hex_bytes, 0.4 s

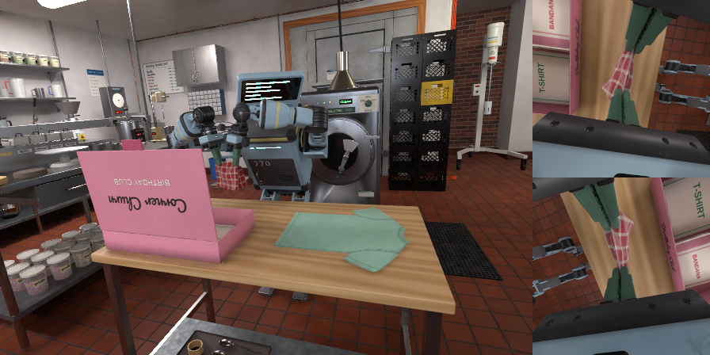R -219 222 1248, 22 97 -10, -44 0 -90, 3. L -143 222 1210, -22 97 10, 44 0 90, 2. Base. Camera 436, -2 24 97, 100 7 0

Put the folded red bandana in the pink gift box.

7D98657EE8588056B8FFF82A80E7EF84E8116BAFFF800800800
